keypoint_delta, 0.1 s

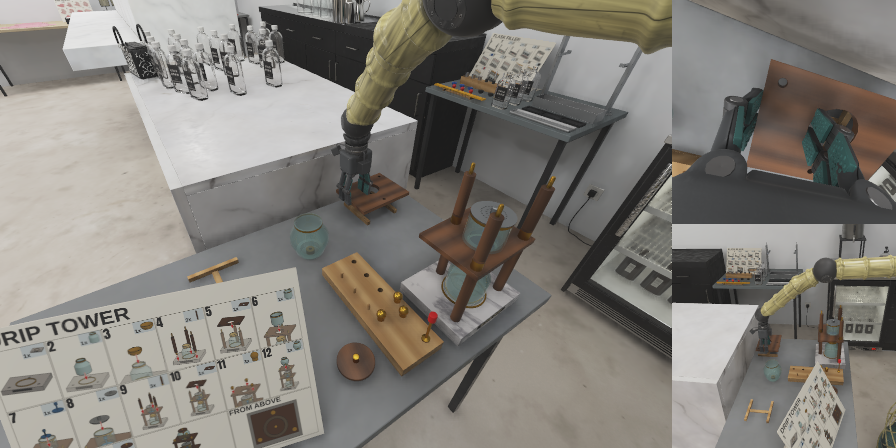R 55 544 808, 0 100 1, 82 -1 57, 60. Camera 1382, 0 64 77, 100 0 0

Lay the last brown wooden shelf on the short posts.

R512465487515500500490499501
